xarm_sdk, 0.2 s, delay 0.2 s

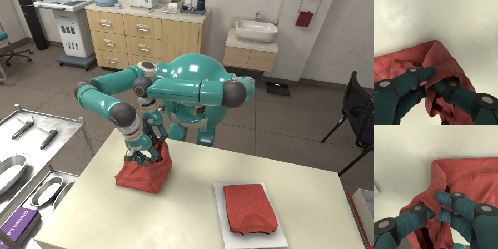R 535 -63 919, -13 23 -96, -2 -97 -23, 0, tips 0 -6 143, 12 6 144, -12 6 145. L 431 -63 919, 10 23 -97, 28 93 25, 0, tips 0 5 141, 12 -7 144, -12 -7 145. Base. Camera 1024 155 1545, -75 -14 -64, -22 97 5
right.set_servo_cartesian([535.1, -63.2, 918.5, -166.6, 7.5, 0.9])
right.set_gripper_position(0)
right.move_thumb(0.0, -6.2, 142.8)
right.move_index(11.5, 6.4, 144.1)
right.move_middle(-11.5, 5.8, 144.5)
left.set_servo_cartesian([431.4, -62.8, 919.1, 165.5, 1.9, 162.6])
left.set_gripper_position(0)
left.move_thumb(0.0, 4.7, 141.5)
left.move_index(11.5, -7.2, 144.5)
left.move_middle(-11.5, -7.2, 144.7)
base.move(0.0, 0.0, 0.0)

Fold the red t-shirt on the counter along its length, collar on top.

right.set_servo_cartesian([535.0, -101.8, 903.5, -163.7, 8.2, 1.3])
right.move_thumb(0.0, 15.5, 129.6)
right.move_index(11.5, -9.7, 136.0)
right.move_middle(-11.5, -11.0, 136.2)
left.set_servo_cartesian([430.5, -101.8, 904.3, 162.3, 1.4, 162.5])
left.move_thumb(0.0, -14.2, 130.1)
left.move_index(11.5, 9.6, 136.2)
left.move_middle(-11.5, 9.7, 136.2)
